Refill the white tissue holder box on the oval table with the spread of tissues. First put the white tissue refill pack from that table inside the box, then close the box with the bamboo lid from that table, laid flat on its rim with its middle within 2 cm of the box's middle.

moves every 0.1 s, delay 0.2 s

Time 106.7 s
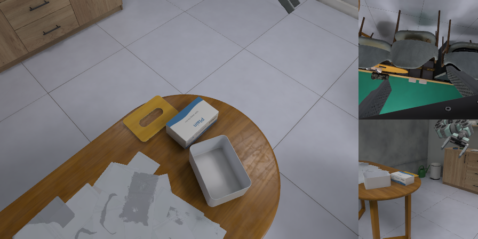C557 R608641462563551441549532581110e517613475

hold
R498502498502503499500
R495505493506507496500
R491508487511512493500
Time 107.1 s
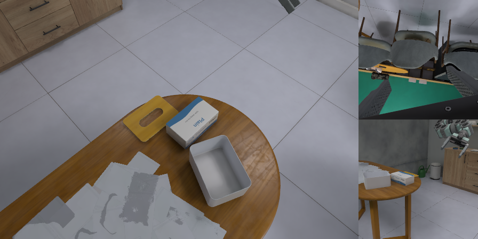C557 R608641462563551441550532581110e517613475

R488512481515517490500
R486515478517521488500
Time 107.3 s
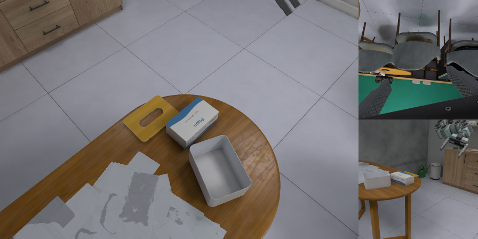C557 R607642460561552440556525579110e516614476

R485516476517524487500
R484515476517525486500
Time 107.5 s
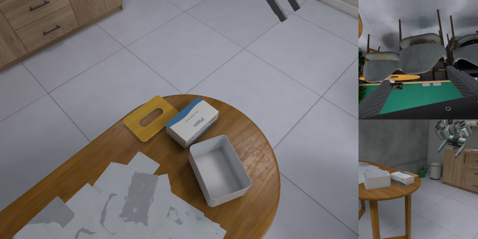C557 R604646455556555438571507570110e515618476

R484515477517525486500
R484515476515525485500
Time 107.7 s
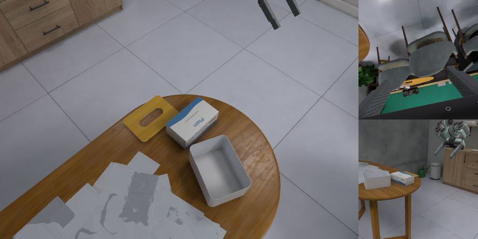C557 R601648451551557436580496560110e515619477

R484515476514525485500
R483515477513526485500
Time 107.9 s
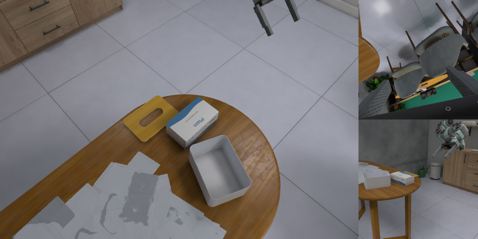C557 R597652445545560434589477539110e514623478

R483514477513526485500
R482514478512527485500
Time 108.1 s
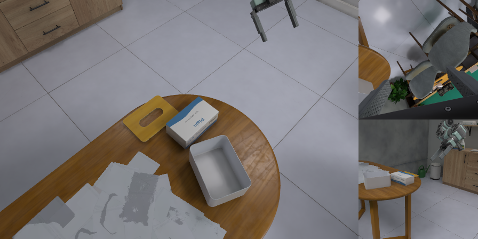C557 R594655441540562432591467524110e513624479

R481514477511527484500
R481513479509527484500
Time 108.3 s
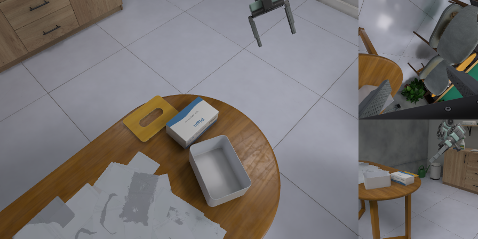C557 R590658435532564431588453498110e513626480

R480513479508527484500
R479512480508527484500
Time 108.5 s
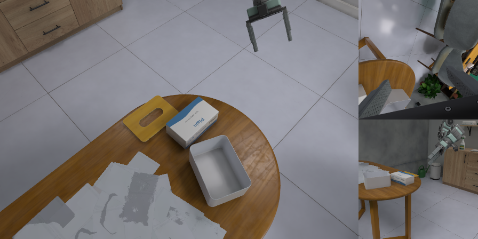C557 R585661430526566429579444477110e513628481

R478513479507528484500
R478512479506528484500
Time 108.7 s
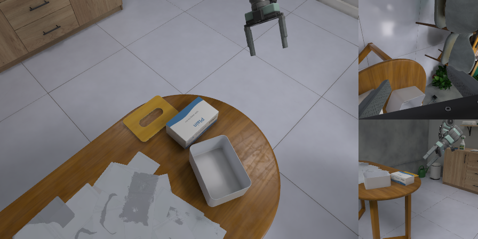C557 R583663427522567429570438464110e514628481

R478512481505528484500
R476511481503528484500
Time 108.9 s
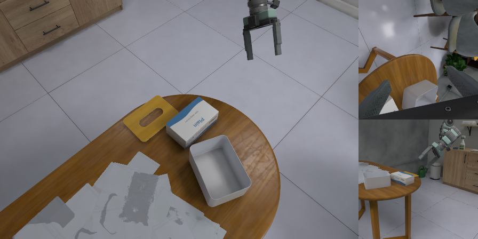C557 R577667422514568428548432444110e514629482

R476511481502528483500
R477510481502528483500
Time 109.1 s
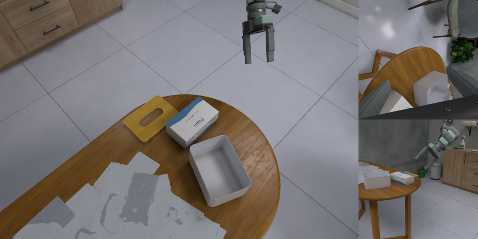C557 R572669418507569428527429435110e514630482

R477510481501529483500
R477510481499529484500
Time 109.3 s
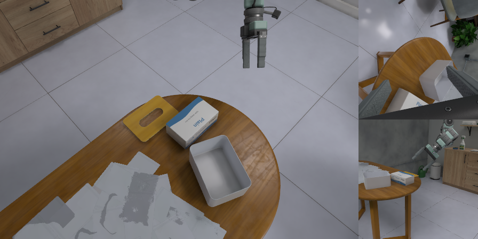C557 R566672413501569428505428431110e515631482

R476511483498528484500
R476511483498528484500
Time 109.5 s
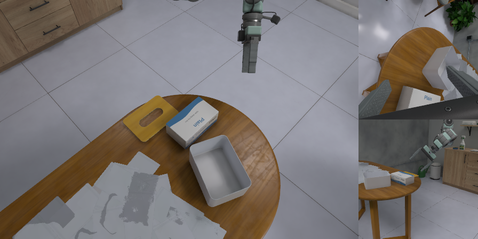C557 R562674409494569428481429433110e516631481

R476512484497528483500
R476512485496528484500
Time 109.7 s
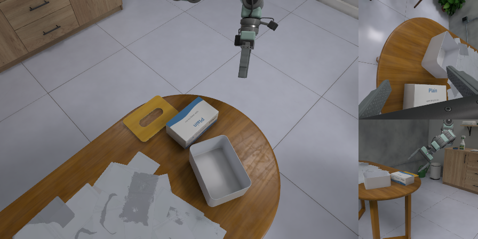C557 R557676406487569429460431440110e516632480

R474513486495528484500
R474514486493529484500
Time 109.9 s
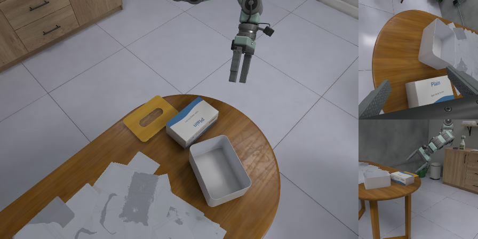C557 R552679403481569430441435452110e517632479

R474514487492529485500
R475513488492528485500
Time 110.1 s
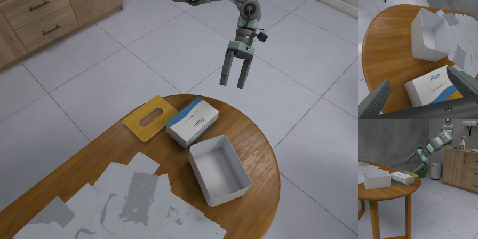C557 R546682400475568431425441469110e517633477

R475514488491527485500
R474514488489527485500
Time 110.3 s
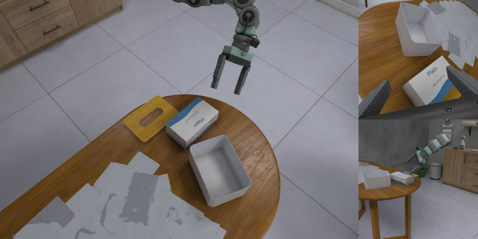C557 R542684398469567433417447484110e518633476

R475514489489527485500
R474515491488527485500
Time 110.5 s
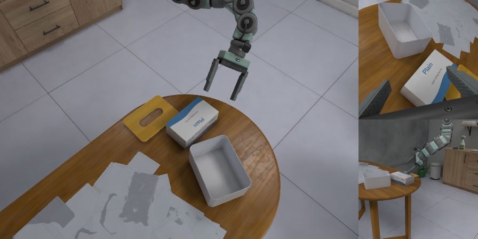C557 R536688394462566435410458510110e519634473

R474515491487527486500
R475516491486526487500
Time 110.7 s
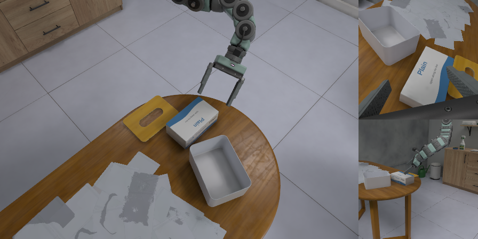C557 R531690393458565437410466526110e519634472

R476515491486524487500
R481512493488520489500
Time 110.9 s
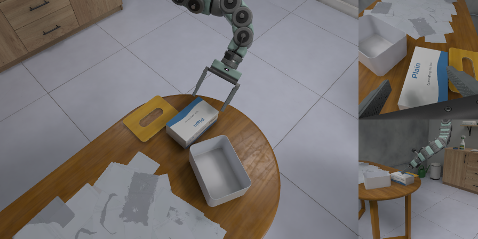C557 R526693391451563439414479547110e519635469

R486508495491515492500
R494504497495508495500
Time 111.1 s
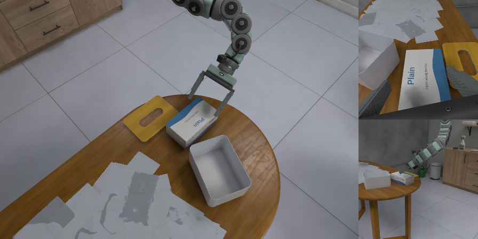C557 R520697389446561442424494565110e520635465

hold
R498501501500501500500
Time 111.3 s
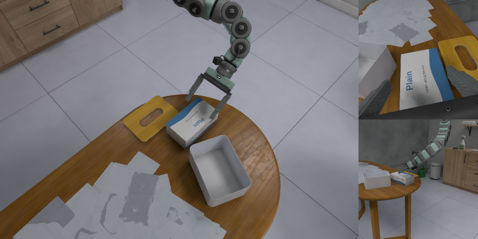C557 R519697388444560443428499569110e521635464

R500500500
hold
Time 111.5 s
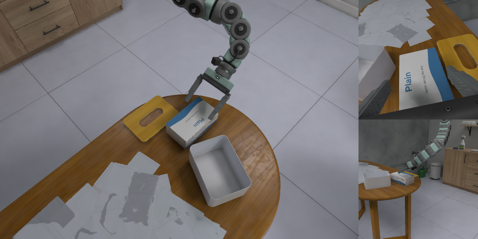C557 R518698388444560443429500570110e520635464

R498501499
R493504495
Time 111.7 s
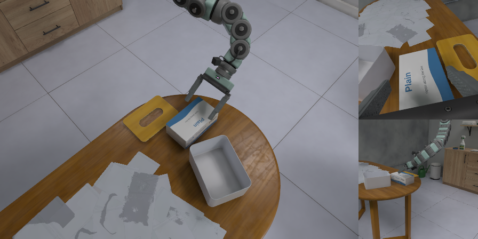C557 R518698388444560443429500571110e521635463

R487507491500501500500
R485511489
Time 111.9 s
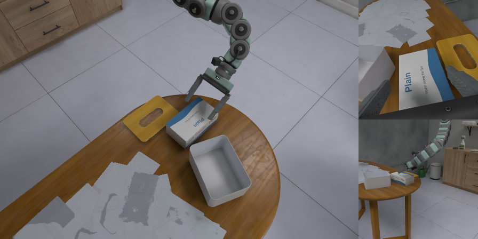C557 R518698388444560443429500571110e521635463

R487514489
R492518493
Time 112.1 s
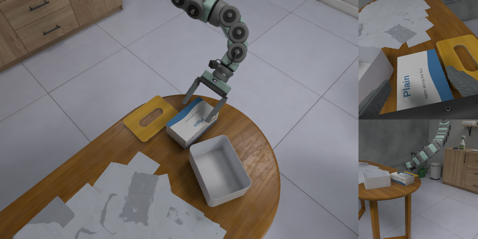C557 R515700385443560444430500571110e519636462

R497521497
R501519500
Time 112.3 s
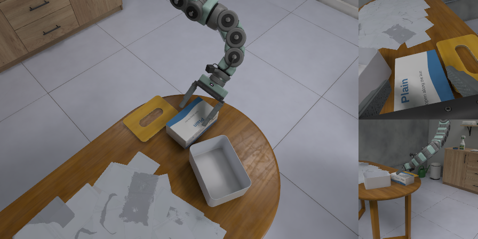C557 R512705383443560444430500571110e518636459

R501514500
hold
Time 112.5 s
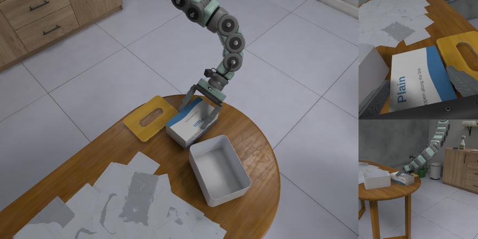C557 R511709383442559444430500571110e520636457

R500503501
hold
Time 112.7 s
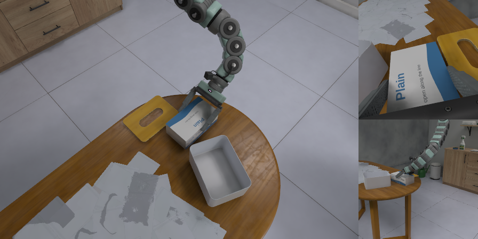C557 R512710383443560444430500571110e521636456

hold
R500501501500500500469
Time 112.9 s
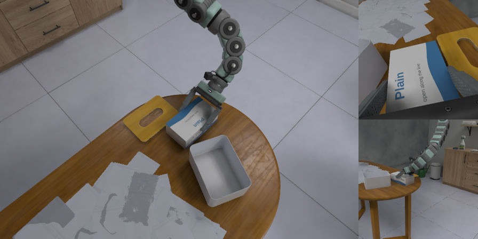C557 R512711383443560444430500571110e521636456

hold
R500500500
hold
